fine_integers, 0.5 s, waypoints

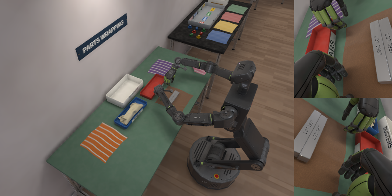R 625 -130 53, 0 -1 -100, 22 98 -1, 34, tips 15 22 124, 21 72 125, 4 71 125, -13 72 122, -28 74 110. L 617 72 46, 0 1 -100, -42 91 1, 34, tips 15 -22 124, 21 -71 126, 4 -72 126, -13 -72 121, -27 -74 109. Base. Camera 32 1225 1407, 37 -58 -73, -85 -52 -1
62509,-12999,5252,3437,31191,-139,3436,1458,2221,12411,2113,7180,12547,408,7133,12543,-1270,7202,12155,-2799,7382,10951,61660,7173,4622,6706,-30684,-133,3402,1509,-2225,12444,2101,-7103,12562,379,-7151,12554,-1259,-7204,12149,-2735,-7397,10914,0,0,0

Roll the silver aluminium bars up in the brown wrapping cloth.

63424,-11077,2494,2882,31224,-242,3388,1451,2251,12417,2107,7189,12497,412,7180,12469,-1299,7179,12177,-2793,7401,10951,63685,8272,2372,2622,-31308,-182,3387,1525,-2255,12465,2099,-7122,12565,382,-7181,12586,-1263,-7235,12151,-2740,-7379,10914,-3,1,0
